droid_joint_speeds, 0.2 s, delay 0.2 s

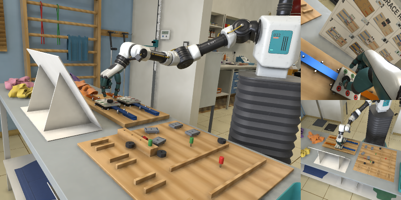R joints 28 56 61 44 -60 7, 471 -697 91, 0 0 -100, 87 -50 0, 24, tips 15 20 124, 15 74 126, 6 43 74, -10 40 66, -21 39 59. Torso joints 332. Base. Camera 1320 -193 315, -91 -33 -24, -36 93 7

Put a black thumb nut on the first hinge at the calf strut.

[0.00, 0.00, 0.00, 0.01, 0.01, 0.00, 0.75, 0.000, 0.000, 0.000, 0.000, 0.000, 0.000, 0.000, 0.000, 0.000, 0.000, 0.000, 0.000, 0.000, 0.000, 0.000, 0.000, 0.000, 0.000, 0.00]
